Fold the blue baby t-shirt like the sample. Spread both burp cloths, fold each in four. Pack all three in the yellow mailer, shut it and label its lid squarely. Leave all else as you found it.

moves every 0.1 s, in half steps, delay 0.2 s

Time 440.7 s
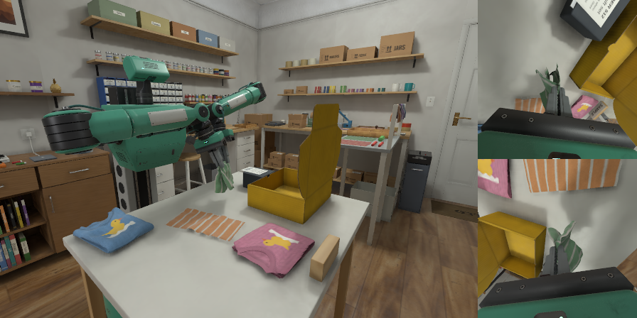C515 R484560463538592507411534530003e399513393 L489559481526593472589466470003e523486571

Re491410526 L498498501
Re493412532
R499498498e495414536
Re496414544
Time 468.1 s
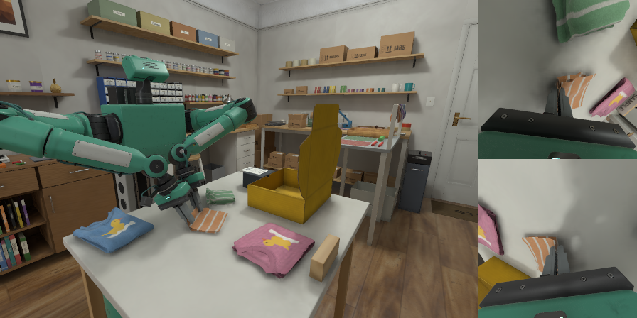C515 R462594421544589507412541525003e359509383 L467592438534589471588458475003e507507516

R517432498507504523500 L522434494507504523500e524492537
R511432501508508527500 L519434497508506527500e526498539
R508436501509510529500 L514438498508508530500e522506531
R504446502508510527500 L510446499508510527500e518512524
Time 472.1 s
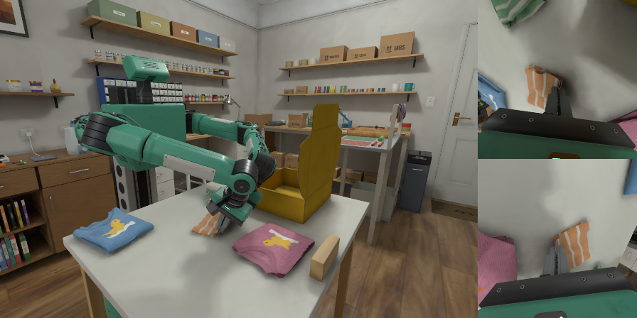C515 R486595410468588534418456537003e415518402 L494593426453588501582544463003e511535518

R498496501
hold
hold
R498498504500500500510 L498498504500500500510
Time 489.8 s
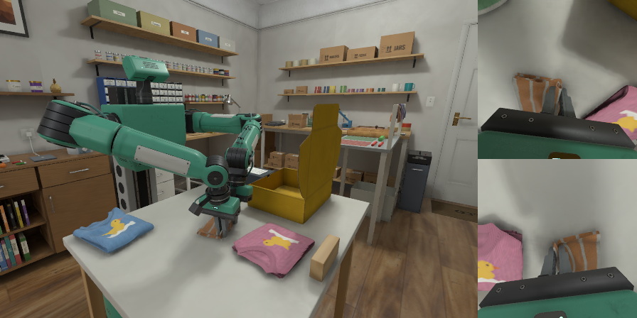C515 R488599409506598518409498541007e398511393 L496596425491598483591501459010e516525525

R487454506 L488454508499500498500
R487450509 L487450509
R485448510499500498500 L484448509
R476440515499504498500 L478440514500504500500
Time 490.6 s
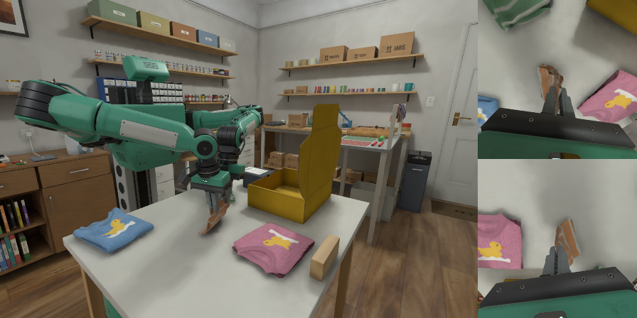C515 R482580412508598516410500543003e388500391 L489579428492598483590500457009e517515528

R488422535500510500500 L494422529501510502500e505464524
R500422543500508500500 L506422537500510500500
R508424549500508500500 L514424544500508500500
R510434545500510500500 L517434541500508500500
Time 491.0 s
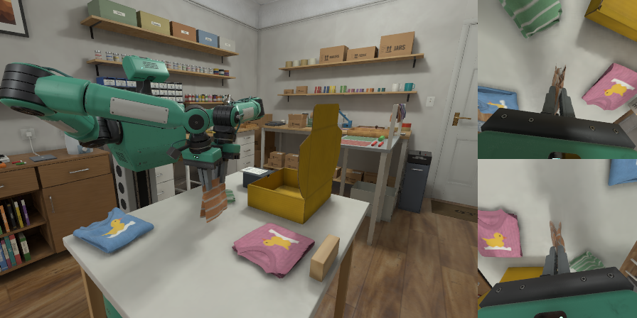C515 R476563419509598516413500549003e382491392 L485561435491598484587500451009e518506532

R509448535501508502500e514470519 L512450532500508500500
R504472520501504502500 L506472519500506500500
R501490507500502500500
hold
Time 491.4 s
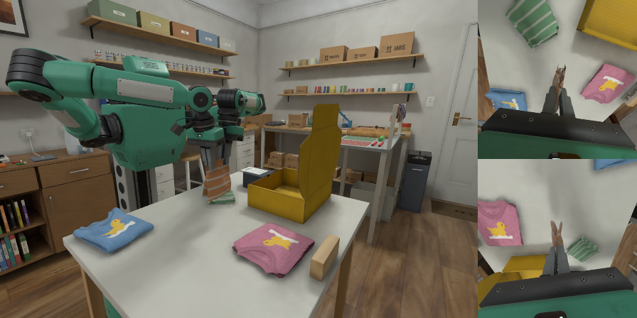C515 R478550427510598516416500554003e383483396 L488549442490598484584500446009e520501539

hold
hold
hold
hold
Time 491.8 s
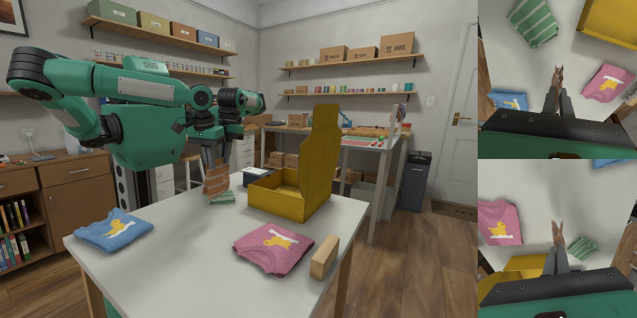C515 R478550427510598516416500555003e383482396 L488548442490598484584500446009e521500540

hold
hold
hold
hold
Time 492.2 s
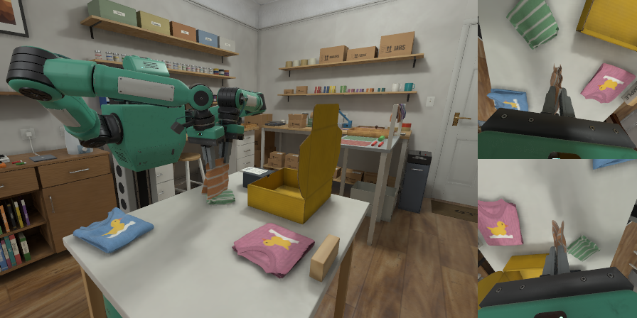C515 R478550427510598516416500554003e384482396 L488548442490598484584500446009e521500540

hold
hold
hold
hold
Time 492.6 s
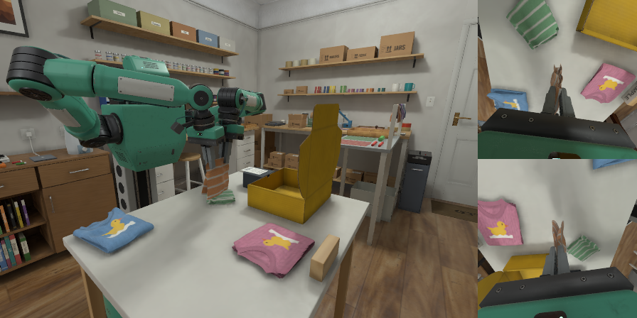C515 R478550427510598516416500554003e383482396 L488548442490598484584500446009e521500540

hold
hold
B504504500
B513513500
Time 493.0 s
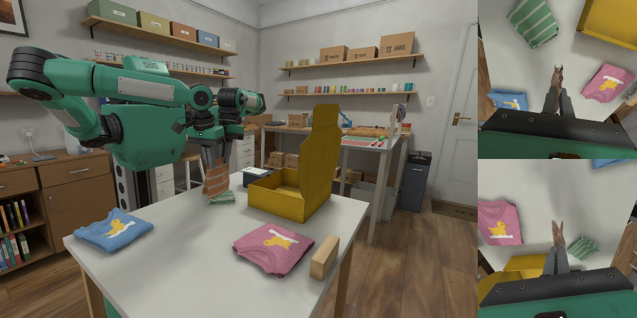C515 R478550427510598516416500554003e383482396 L488548442490598484584500446009e521500540

B524524500
B532532501
B533533501
B527527501
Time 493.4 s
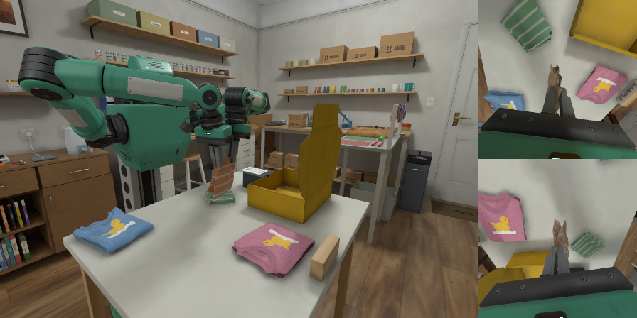C515 R487550428510598516416500555003e391482397 L497548443490598484584499446009e528501541

B516516500
hold
hold
hold
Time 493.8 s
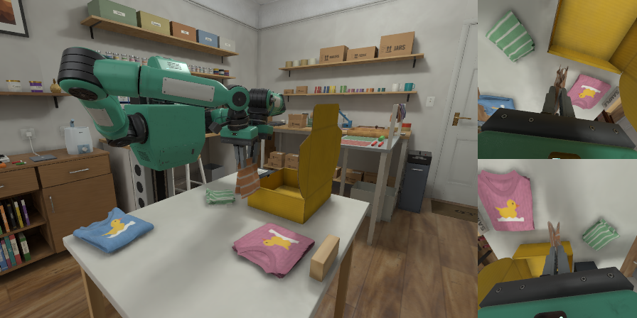C515 R503550430509598515416499554003e407482399 L513549445489598484584500446009e544500543

hold
hold
hold
hold
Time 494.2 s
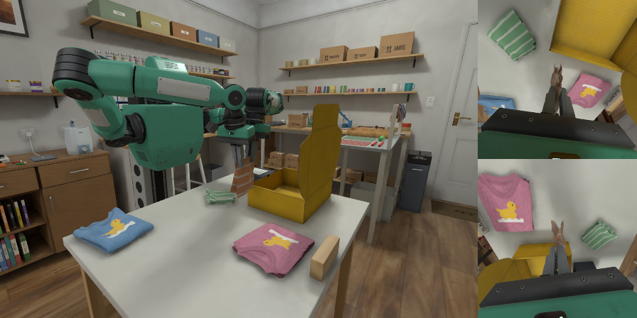C515 R502550430510598516416500554003e407482399 L511548445490598484584500446009e543500543

hold
hold
hold
hold
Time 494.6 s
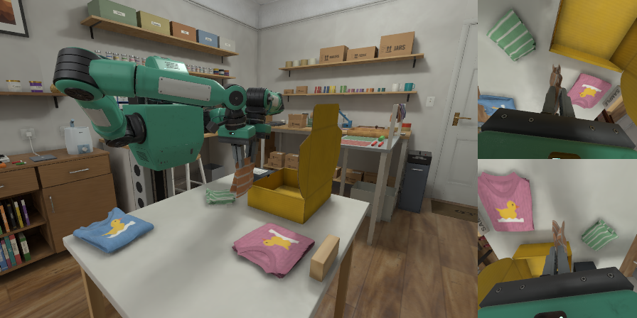C515 R502550430510598516416500554003e407482399 L511548445490598484584500446009e544500543

R513498524500502500500 L514498522500502500500
R528500545501504502500 L530498543501504502500
R544500565501506502500 L547500563500506503500
R550500573501506502500 L553500570501506502500e525510568
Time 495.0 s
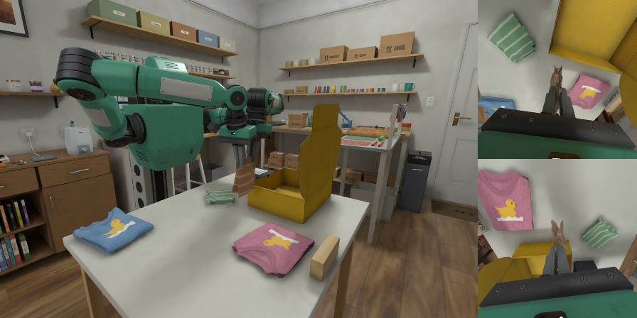C515 R503550432510598516417500555003e408482399 L513548447490598484584500445009e544501544

R554500578500506500500 L557500575501506502500e523508575
R554500578500506500500 L556498576501506502500e520512575
R550502576501506502500 L553502573501506502500e518518572
R548502570503504500500 L549502566503504500500e513514563
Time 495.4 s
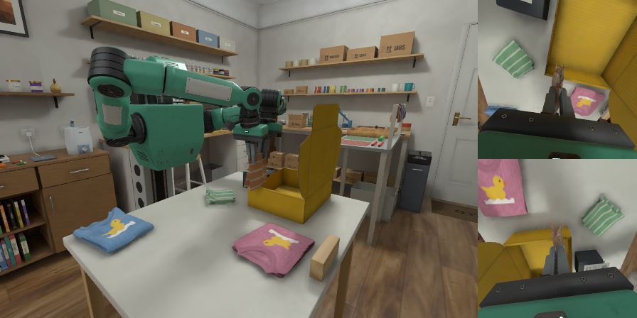C515 R513550445509598516419498558003e421480406 L523549460488598485581501442009e550503559

R537502555503504500500 L539502554503504500500e508510549
R527506540503506500500 L530504540501506502500
R517518525 L518516527503504503500
R510534518501502502500 L512532516
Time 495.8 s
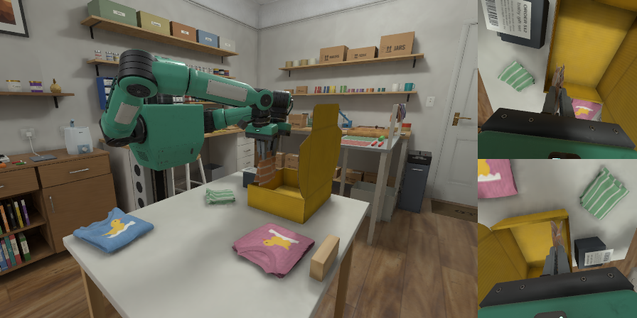C515 R524551461508598517421496561003e434480415 L535549475486598486579502439009e552505573

R508554512503500503500 L508552512504500502500
R506568510503500503500 L504568510504500505500
R505572506503500503500 L502572509e504532499
R503566503503500503500 L504568505503500503500e503528495
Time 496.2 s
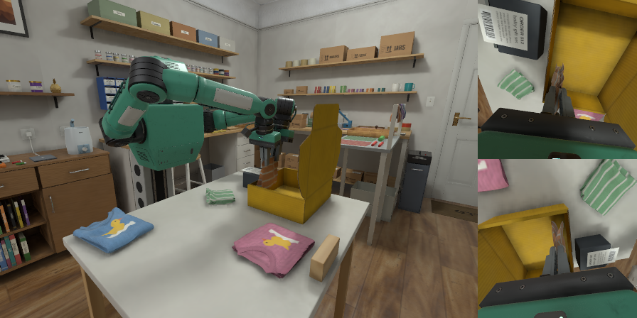C515 R527560465507598518422494562003e439484418 L538558479484598489578506438009e554510577

R506556495503500503500 L507556496e502526487
R515546484 L514546485501500502500
R526540478501500502500 L526540478501500502500
R532536472501500502500 L532538472
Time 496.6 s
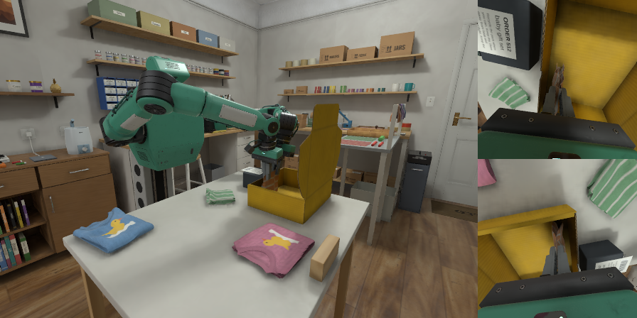C515 R529574464504598520422491562003e444492418 L540572479482598490578509438009e554516577

R532536472 L532538472
R529536475 L529536475
R527534476 L526534478
R526532478 L526532478
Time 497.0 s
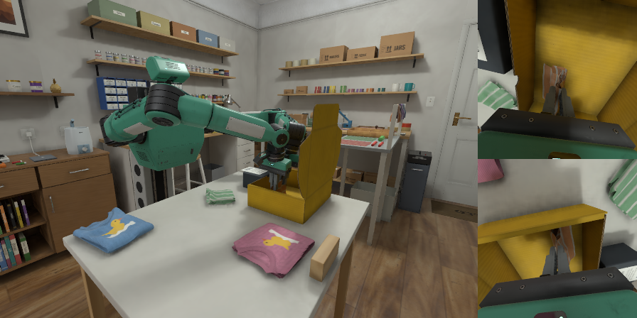C515 R536582459503598521422489562003e448500419 L547581473480598491578510438009e554521571

R523528480 L523528480e496514471
R520524480 L521526482e496512474
R517522483500500497500 L518522484e496510477
R517522486499500496500 L515522484499500498500
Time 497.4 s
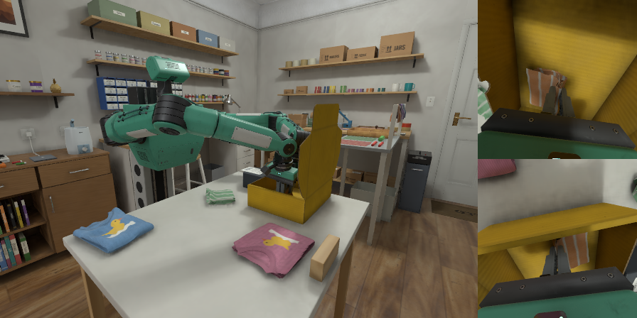C515 R541589454503598521422489562003e452507421 L553587469480598491578510438009e554525566

R514516488 L514516488497500497500
R509512492 L509512492
hold
R499500498 L499500498
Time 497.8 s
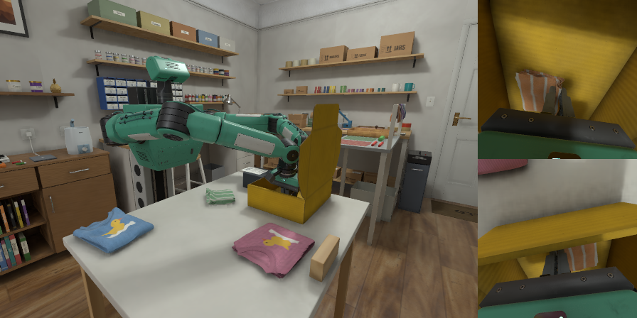C515 R545594451505598521422491562003e454511422 L556592465482598490578508438009e553527563

hold
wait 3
L496496498
R496498498
hold
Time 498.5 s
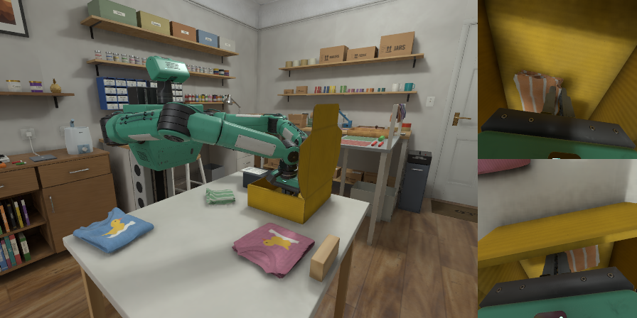C515 R545595451505598521422491562003e455512423 L557593465482598490578508438009e553527562

hold
hold
R500498497499500498511 L500496497499500498510
R505496493497500497525 L505496493499500496519
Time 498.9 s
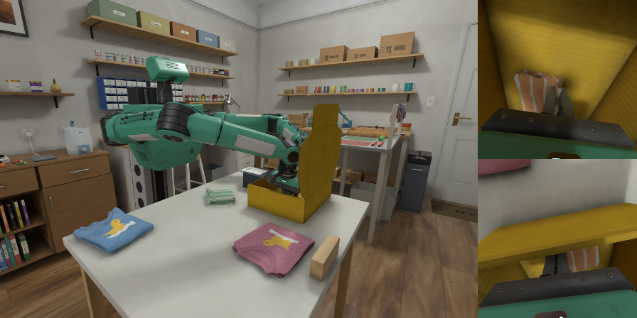C515 R545595451505598521422491562003e455512422 L556592465482598490578508438009e553527562

R508496493496500495500 L509496492498500494500
R509496492496500495514 L509496492496500495514
R506496492496500495500 L508496493
R503496495 L505498496497498497500
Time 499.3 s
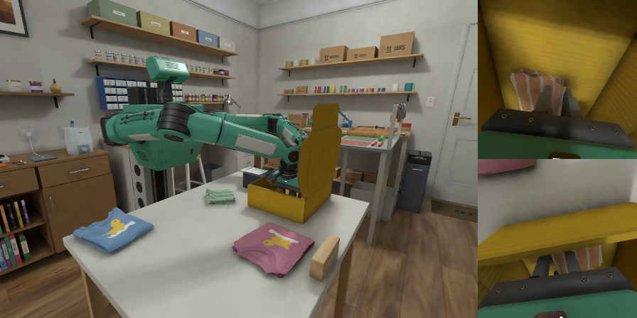C515 R547594449507598519422494562038e455512423 L558592464484598489578505437038e553527561

R500498497499500498500 L500498497
R498496501 L497494500
R500486500499500498500 L499486498499502498500
R500474497497500497504 L502474496497502497504
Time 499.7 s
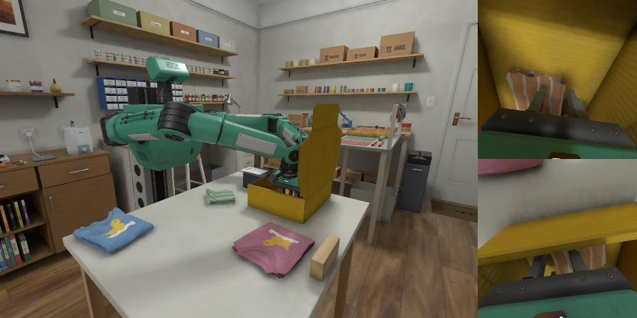C515 R548594448508598517422496562042e455512423 L559592463486598487578503438042e553527562

R502458496496500495500 L505458496497500497500
R500446497499500496503 L502446499499498496503
R490434506500498497500 L490434506500496497500e500466506
R476426515500496500504 L475426517499496498504e502460517
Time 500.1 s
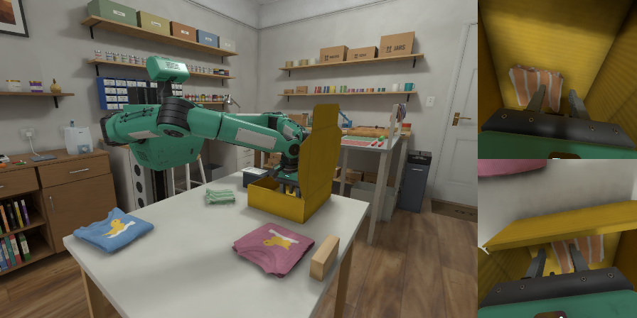C515 R549590448510598515422498562046e455509423 L560587462487598486578501437046e553525562

R469426522498494501500 L466426525500494500500
R470436523500492500500 L466436525500494500500
R481462514 L479462516
R491486502 L493486504
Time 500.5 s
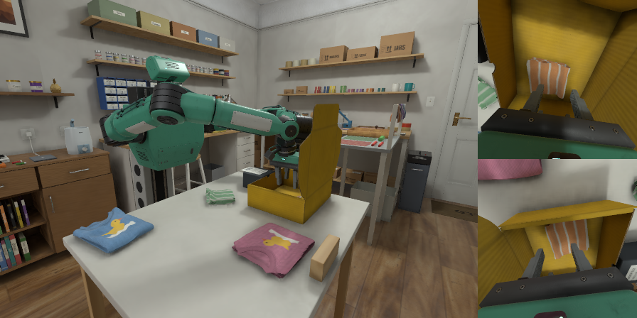C515 R545573451511598515420499559053e451499422 L555571466489598485581500441053e553517566

hold
hold
R479498510500494500500 L476496513501492502500
R462496520501488502500 L456494522501486502500
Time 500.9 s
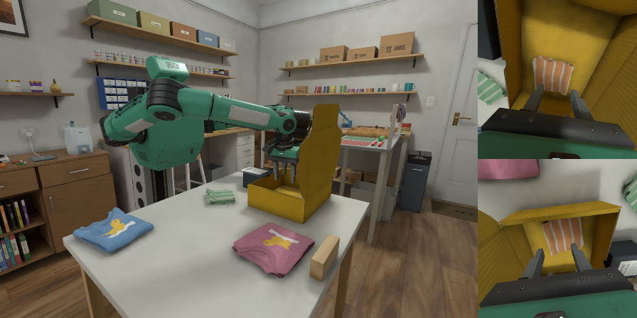C515 R543570452510598516419499558053e449496421 L554568467489598485581500441053e554515568

R449496526500484503500 L441494530501484502500e501490526
R441496530500484503500 L434496534501484502500
R437496534501484502500 L428496539501484502500
R432496535501484502500e474480483 L422494541500484503500
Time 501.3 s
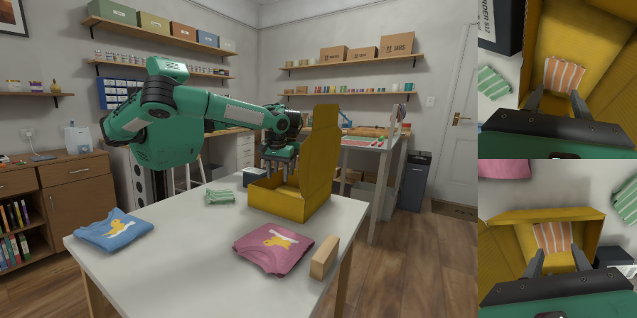C515 R536570456508598517414498551053e446495418 L545568472490598484586501449053e554514573

R426496537503484503500 L419494544501486504500
R426496537501484504500 L419494544503486503500
R427498535501484504500 L418496540503484503500e499490517
R431496531501484502500 L418496537503484503500e498488510
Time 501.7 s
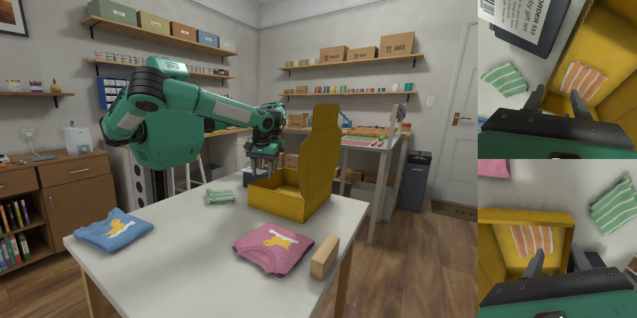C515 R521569464504598519409496541053e439490414 L529567481490598483591503459053e554512580

R433496526501484502500 L421498531503484503500e498490501
R436498521503484503500 L424498526501484502500
R438504514501482502500 L428502518500482500500
R439512506500480500500 L426510509500482500500
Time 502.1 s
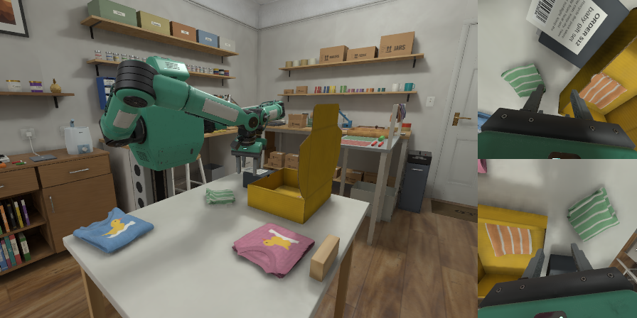C515 R507569471501598519405495529053e433487411 L512567488491598483596504471053e554510583

R435520498499478498500 L419518501502480499500
R431528494500478497500 L414526495502478499500
R430534489502478499500 L413534491500478497500e491494420
R432538485500478500500 L413538488500480497500e485494410
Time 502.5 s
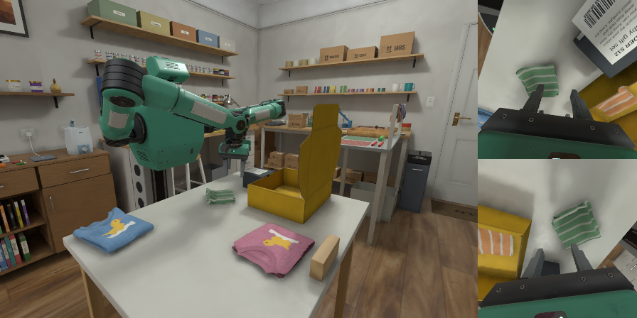C515 R494572472499598519401496515053e427487407 L497570490494598482599503485053e553508576

R436536484499478498500 L420536487500480497500e480500406
R442534485500478497500 L427534486499478498500e478510411
R453528488500480497500 L440526489499478498500
R464522492499480498500 L457520493500480497500
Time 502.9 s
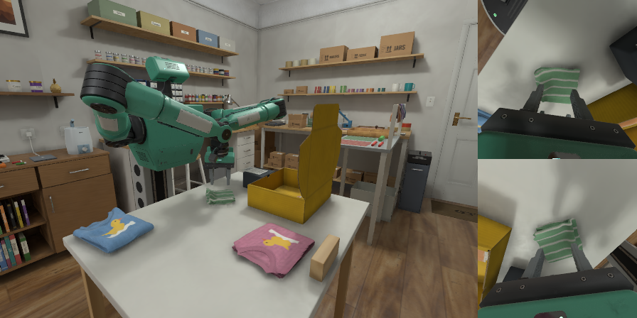C515 R482579469498598519400497501053e419490401 L481577487499598482600501499053e550507558

R479510497 L476510497500488500500
R493502501500496500500 L492504499500496500500
hold
L500498503
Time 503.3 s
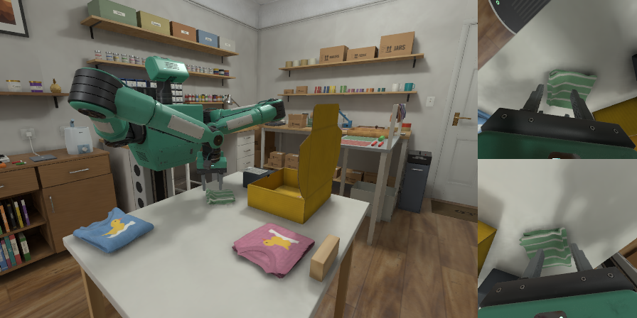C515 R474584467497598519401499488053e415493397 L472582485502598481599500512053e546508545

hold
hold
L500500503
hold
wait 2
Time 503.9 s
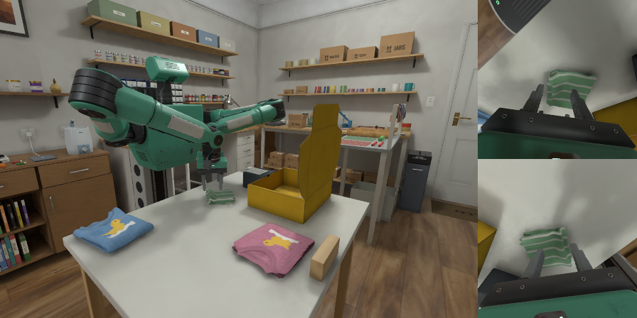C515 R474584467497598519401499488053e415493397 L472582485502598481599500512053e546508545

R498518501 L497518503
R498540501 L497540503
R498556501 L498554501
R498558501e521528500 L498558501
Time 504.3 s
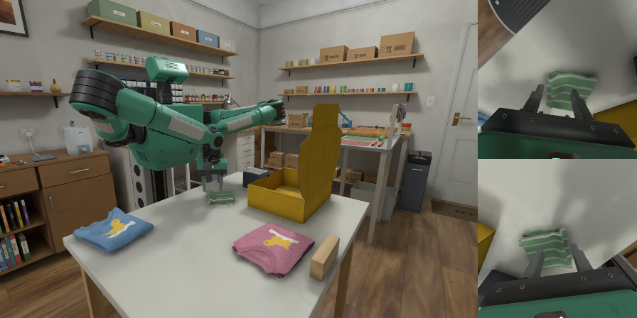C515 R474587467497598519401499488053e415494397 L472585485502598482599500512053e546509544

R497548500 L496548501
R496534501 L496536501
R497518503 L497518503
hold
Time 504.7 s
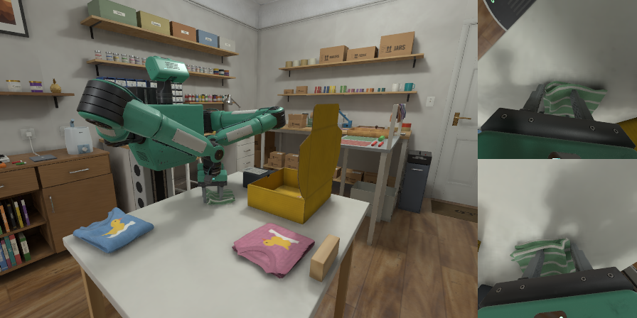C515 R474598467497598519401499488053e419499397 L471596485502598481599500512053e546517542

hold
hold
R497508503500498503492 L500502500500498503493
hold
